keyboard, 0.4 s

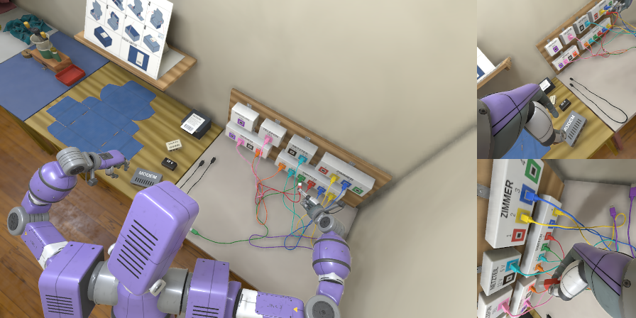R 364 1017 457, -55 17 82, 46 88 12, 3, tips 15 33 125, 17 56 126, 7 45 62, -10 43 56. L -355 987 495, 1 100 0, -66 1 -75, 15, tips 15 -25 124, 15 -68 125, 6 -43 75, -10 -40 67. Base. Camera 1251, 9 86 50, 99 -10 0

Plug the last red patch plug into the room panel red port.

R> d33 f1 w13 k4 e9 j12 x3 thumb 2 10 -6 index 2 -10 -7
